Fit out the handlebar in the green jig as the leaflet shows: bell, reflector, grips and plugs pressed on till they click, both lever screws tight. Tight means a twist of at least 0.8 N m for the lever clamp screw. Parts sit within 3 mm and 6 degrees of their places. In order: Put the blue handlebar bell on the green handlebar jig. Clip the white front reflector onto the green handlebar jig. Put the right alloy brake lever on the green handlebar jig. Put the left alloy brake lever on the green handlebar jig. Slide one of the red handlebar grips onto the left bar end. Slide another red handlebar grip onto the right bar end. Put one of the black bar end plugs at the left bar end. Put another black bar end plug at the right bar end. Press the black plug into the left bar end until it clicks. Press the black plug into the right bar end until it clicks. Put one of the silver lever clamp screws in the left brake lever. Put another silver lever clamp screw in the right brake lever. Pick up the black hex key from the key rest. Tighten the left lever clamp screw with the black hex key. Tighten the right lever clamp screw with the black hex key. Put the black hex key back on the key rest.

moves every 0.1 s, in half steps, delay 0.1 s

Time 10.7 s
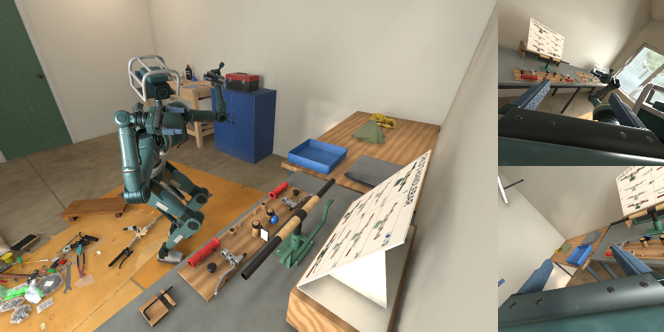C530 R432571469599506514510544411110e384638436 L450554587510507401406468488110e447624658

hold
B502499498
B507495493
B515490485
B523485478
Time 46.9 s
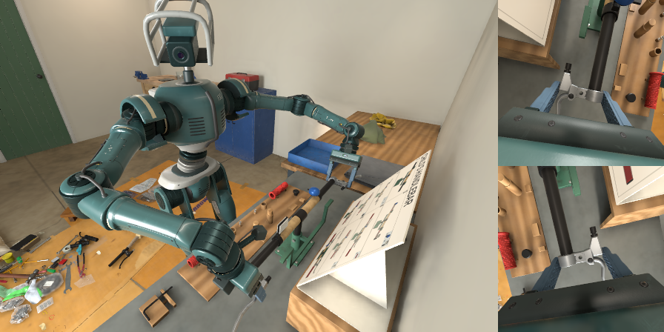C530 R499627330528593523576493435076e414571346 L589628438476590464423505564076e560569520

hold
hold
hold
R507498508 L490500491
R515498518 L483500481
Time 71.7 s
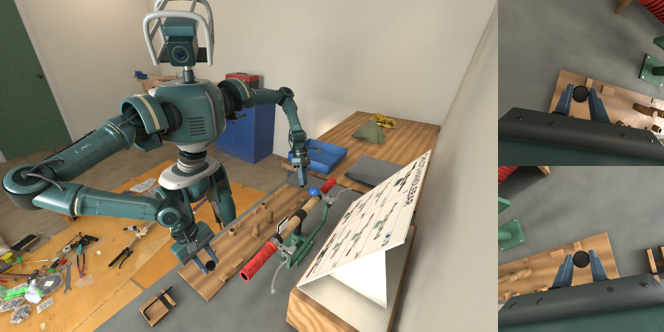C530 R472645355544590495433529432029e377571354 L563646465512590457444470422029e546567557

R505484465532508483500 L531484498476492529500
R507484464532510483500 L531484498478492529500
R507484466533510484500 L532482495478492529500
R509484465533508484500 L531484491479492531500
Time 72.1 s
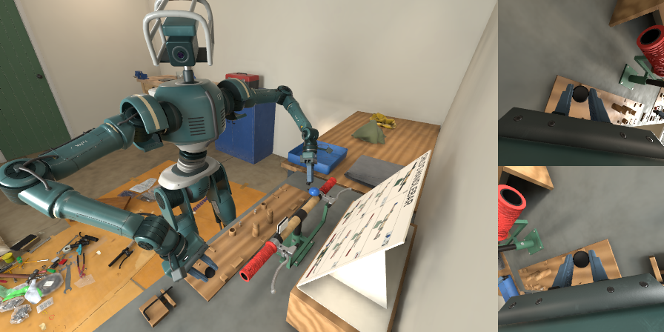C530 R473641347555582513434553446029e374569355 L570642464496582443458447426029e544566558

R516484467532508483500 L531484487476492529500
R521484468534508482500 L532484483476492529500
R526484470534508482500 L533484480476492529500
R529484469532508483500e532522489 L534484476478492529500e519516468
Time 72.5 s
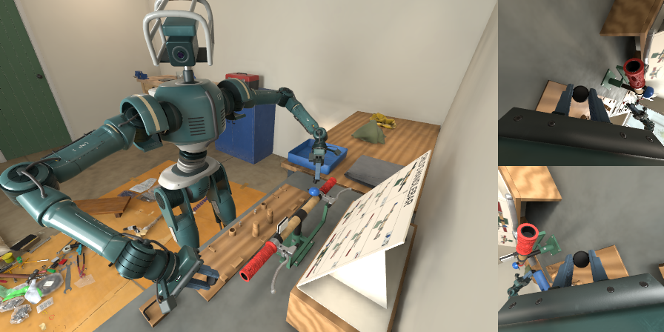C530 R476638340566570528439571465029e376572354 L577638462484570430475428435029e546568556

R534486469532508483500 L534486471478492529500
R538486470532510483500 L535484467476492529500
R541488471532510483500 L534486465476492529500
R543488470532508483500 L536488462478492529500
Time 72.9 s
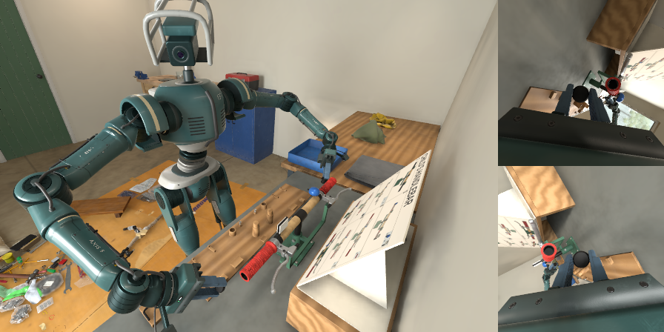C530 R483634333576553538448584487029e384577352 L584635456475552419496415447029e550573548

R543488470532508483500 L538488462478492529500
R544488468533510484500 L538488462479490531500
R544488468531510485500 L536488464478490529500
R540488474528508484500 L533490467481492526500
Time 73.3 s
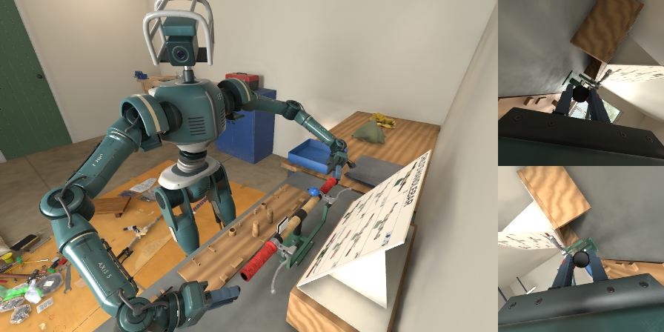C530 R492632327584533544459590511029e395586351 L592632448471533410517409462029e553581537

R531490479523506486500 L527490474484494520500
R517496488513504494500 L514494485491496511500
R507498495 L504498494
R500498500500500500500
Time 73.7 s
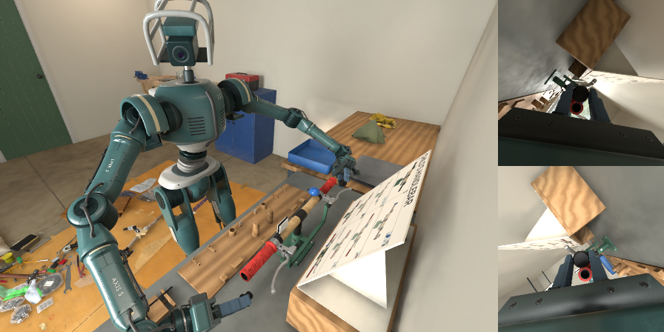C530 R498630322588518544468591527029e406591352 L598630442471518406532409473029e554587527

R500500500 L500500500500500500500
hold
R499500503 L498500501
R491494511 L487494506
